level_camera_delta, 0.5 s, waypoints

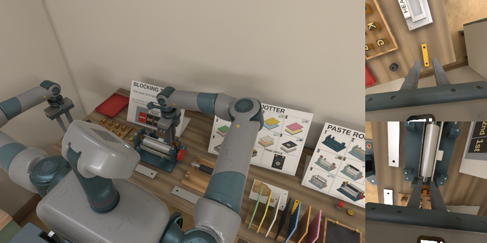R -71 867 791, 1 100 0, 46 -1 89, 21. L -628 928 946, 0 100 0, -61 0 -79, 34. Base. Camera 992, -1 68 73, 100 2 0

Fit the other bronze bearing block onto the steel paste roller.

R499512498500500501490 L500500500 B500500500
